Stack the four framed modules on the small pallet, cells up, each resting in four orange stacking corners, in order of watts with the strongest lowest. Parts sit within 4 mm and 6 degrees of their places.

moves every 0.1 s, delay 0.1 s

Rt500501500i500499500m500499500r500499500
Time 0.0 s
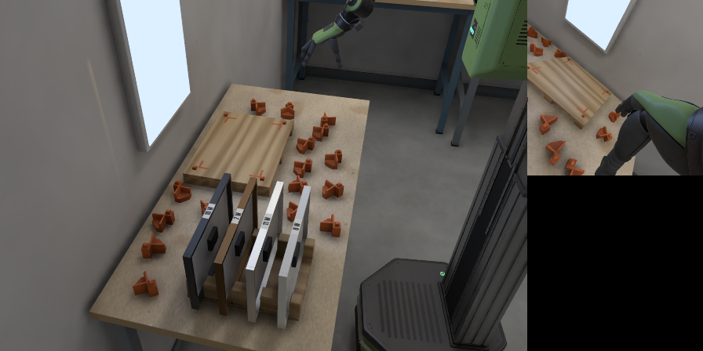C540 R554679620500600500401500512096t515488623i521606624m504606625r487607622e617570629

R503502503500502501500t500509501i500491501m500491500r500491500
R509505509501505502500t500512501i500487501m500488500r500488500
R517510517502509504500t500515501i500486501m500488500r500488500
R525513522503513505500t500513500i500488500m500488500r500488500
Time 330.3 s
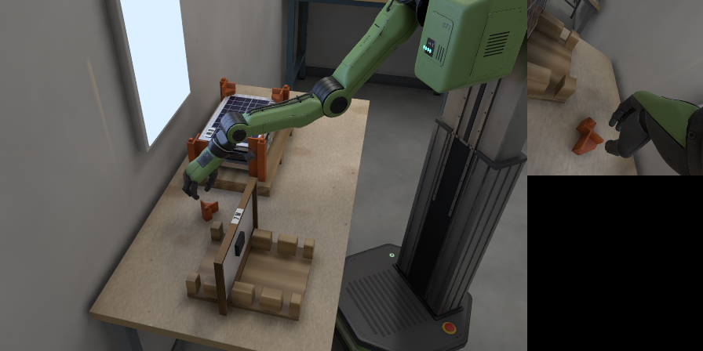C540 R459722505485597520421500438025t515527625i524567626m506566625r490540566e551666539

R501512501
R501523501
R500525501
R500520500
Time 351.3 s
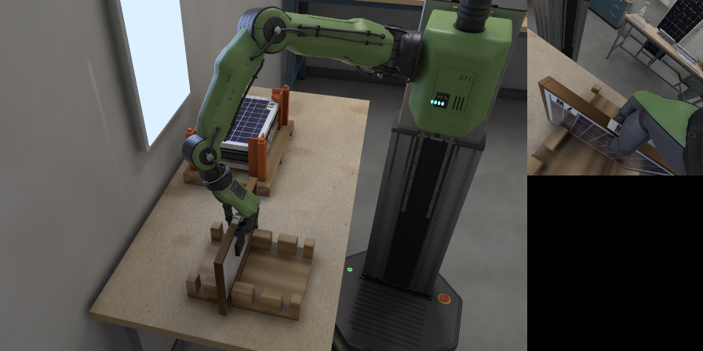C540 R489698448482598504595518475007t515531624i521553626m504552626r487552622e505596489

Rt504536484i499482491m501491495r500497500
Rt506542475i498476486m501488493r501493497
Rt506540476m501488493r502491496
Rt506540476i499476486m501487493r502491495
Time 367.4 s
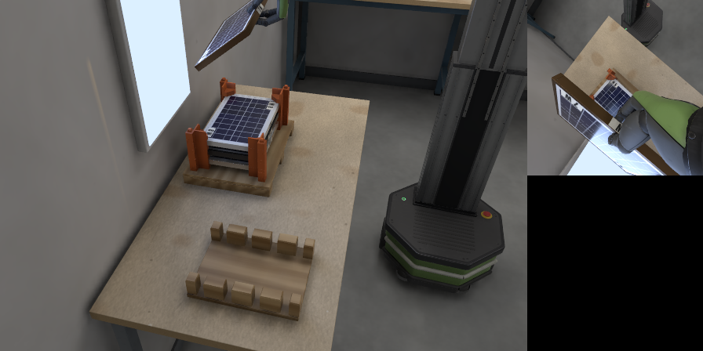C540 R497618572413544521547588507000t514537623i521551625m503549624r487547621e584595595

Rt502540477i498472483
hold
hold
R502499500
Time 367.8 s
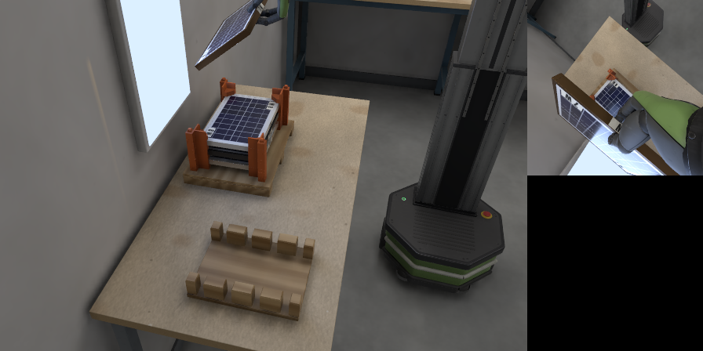C540 R497618572413544521546588507000t514537623i521551625m503549624r487547621e584595595

R502504500e500507500
R502510500500500502500e500513500
R502515500e500518500
R502518500e500520500
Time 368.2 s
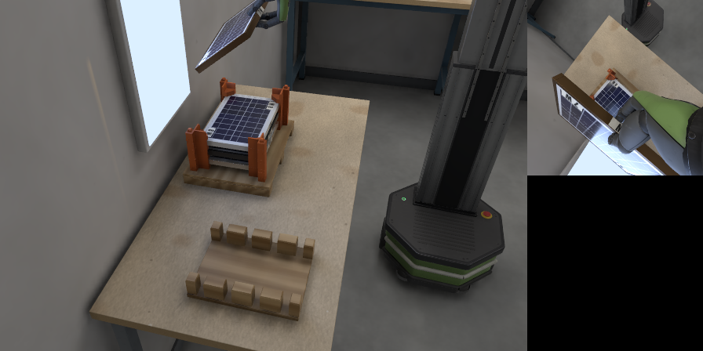C540 R497620572413544521546588507000t514537623i520551625m503549624r487547621e584598595

R503517501e500520500
R503515501e500519500
R503515501e500518500
R503515501e500518500
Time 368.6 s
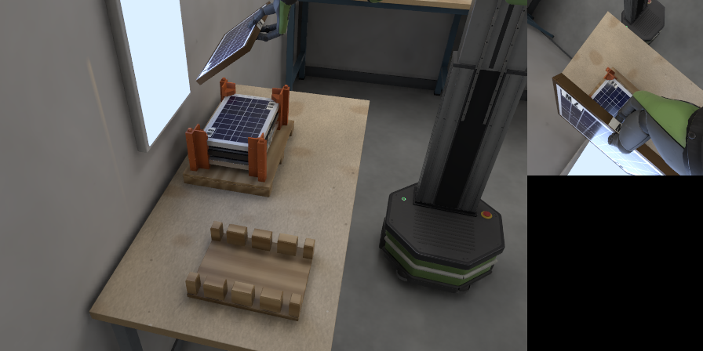C540 R497630572413544521546588507000t514537623i520551625m503549624r487547621e584606595

R502514501e500518500
R502514501e500518500
R502515501e500518500
R503515500e500518500
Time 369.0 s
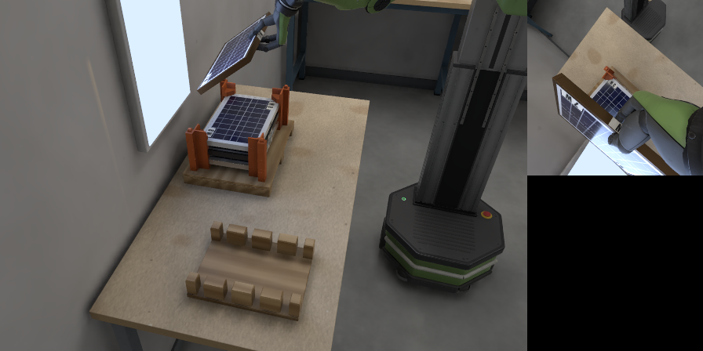C540 R497638572413544521546588507000t514537623i520551625m503549624r487547621e584614595

R503514500e500518500
R503514501e500518500
R502514501e500518500
R502514501e500518500
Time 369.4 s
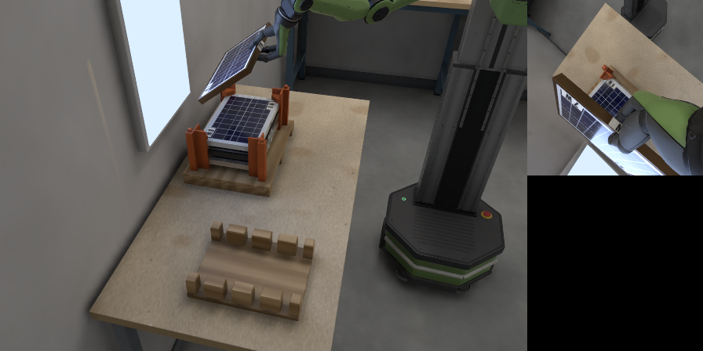C540 R497646572413544521546588507000t514537623i520551625m503549624r487547621e584621595

R503514501e500518500
R503515501e500519500
R502515501e500519500
R502516500e500519500
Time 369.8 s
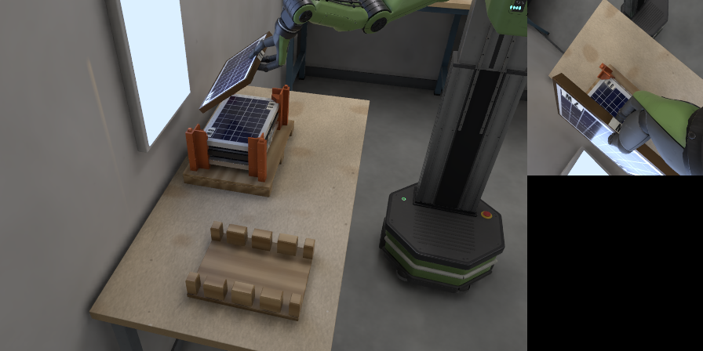C540 R497653572413544521546588507000t514537623i520551625m503549624r487547621e584629595

R502514500e500518500
R503513501e500518500
R503509501e499517501
R503503501e499511500
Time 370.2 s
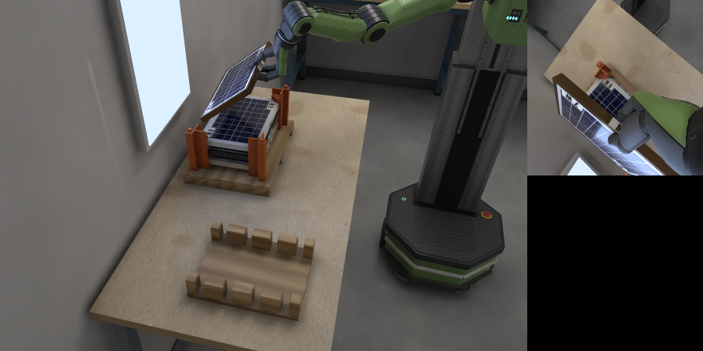C540 R497661572413544521546588507000t514537623i520551625m503549624r487547621e584637595

Re499505500
hold
R502498500
hold
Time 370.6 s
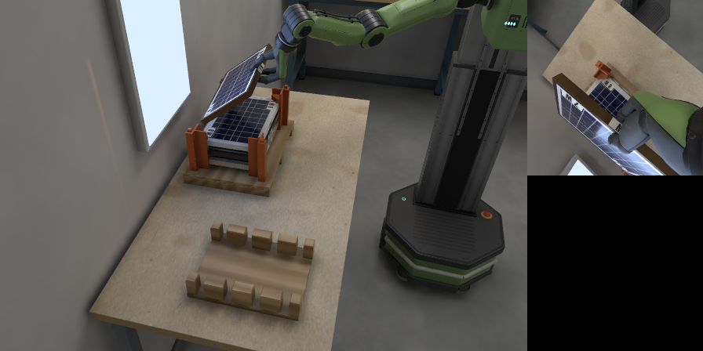C540 R498662572413544521546589507000t514537623i520551625m502549624r487547621e584640595

hold
R501503500499502502500
R499511501498504502500
R499516501498504502500
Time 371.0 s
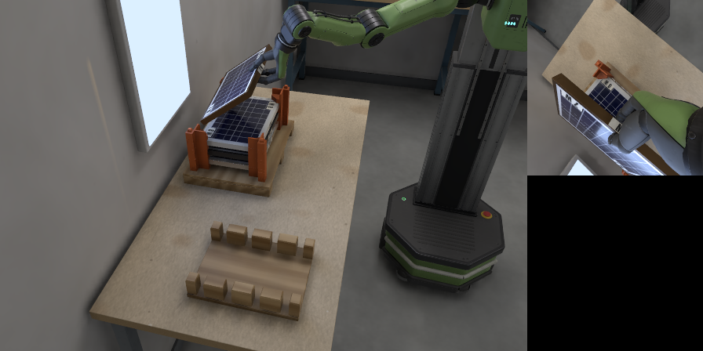C540 R497663572413544522546589506000t514537623i520551625m503549624r487547621e584640595

R500515500
R501512499500500501500t503540477r501497499
R502510499
R503510499501500503500
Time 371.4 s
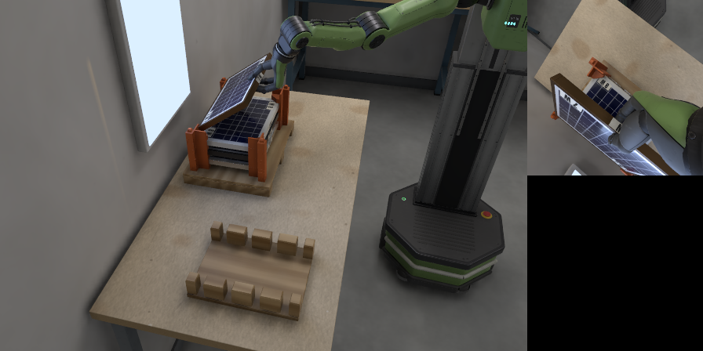C540 R496670573413544525546589503000t514537623i520551625m502550624r487548621e585641595

R506511498502501506500r501495498
R508514497502501509500
R509517498502501512500
R509519499500501513500
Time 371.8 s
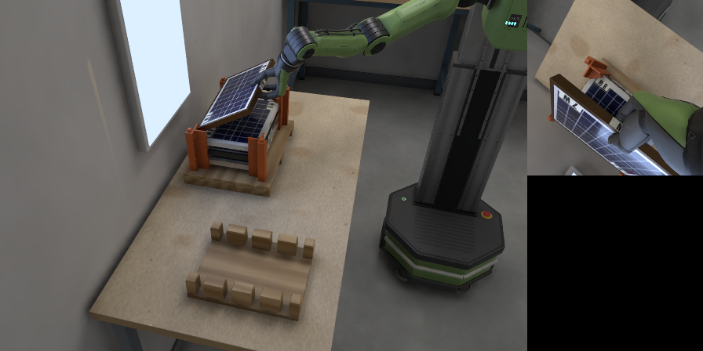C540 R499675572411536526539592505000t514537623i520550624m503549624r487548622e586648597

R508521500497501513500
R505519501496501511500
R503515501496500509500
R501511501496500506500
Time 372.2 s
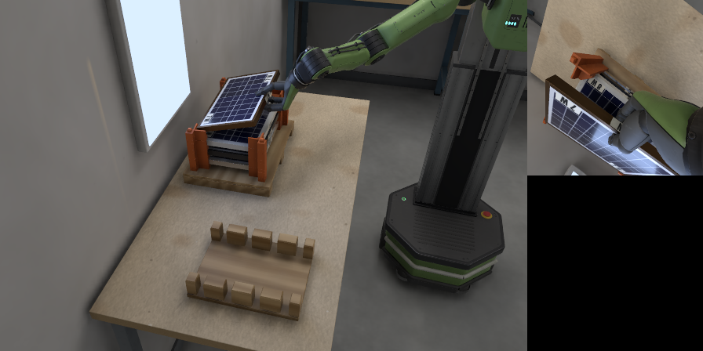C540 R502684571405520526521598502000t513537623i520549624m502550624r486549622e589660606

R500508500497501504500
R499505500498501503500
R499503500t506540477i499475484r503492496
Re500500497
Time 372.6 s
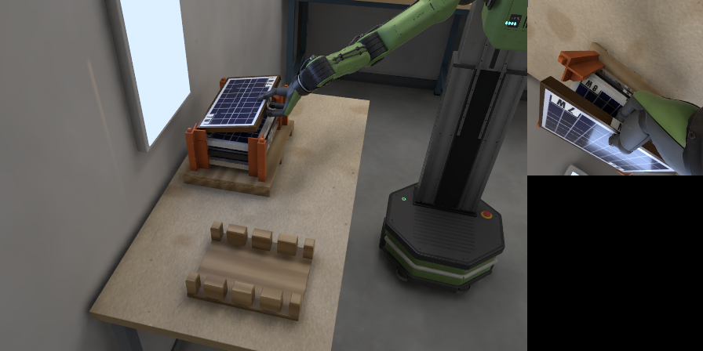C540 R503687571404514525514599498000t512536623i520549624m502550624r486550623e591664610

Ri499476485r503490495e501495496
R498498500499501500500e501490496
hold
hold
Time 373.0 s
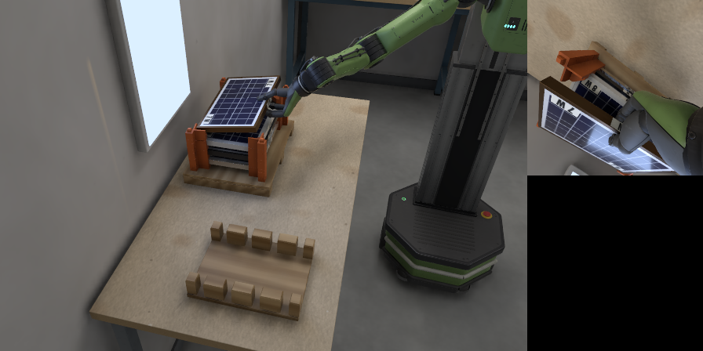C540 R503688571404513524513599498000t512536623i520548624m502550624r487550623e590665610

R499499500500501499500
R498489499502501497500
R497477500505501493500t507541477r502490495
R494467500506501489500
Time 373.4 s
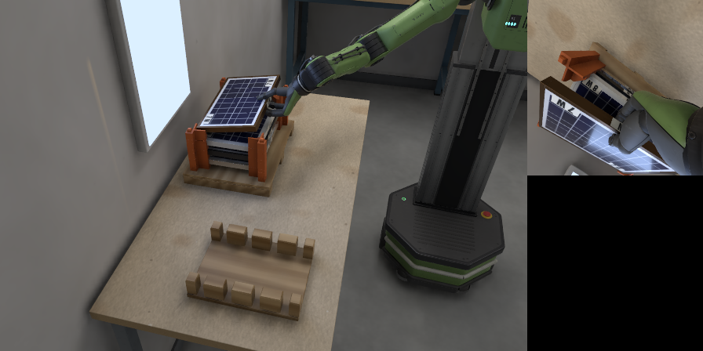C540 R502686571404515525515599499000t512536623i520549624m502550624r487550622e590663609

R493461500504501486500
R492459501501500485500
R492460503498499486500
R494466504497498491500i499473484r502494497
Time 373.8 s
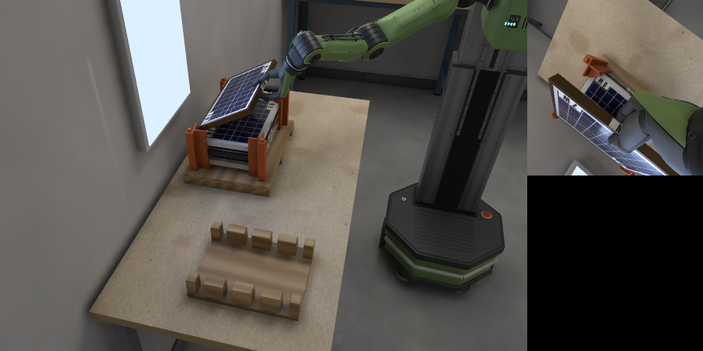C540 R499673571409533526536593505000t514537623i520550624m503549624r487547621e586649598

R497473503497498496500
R499483502
R501491501
hold
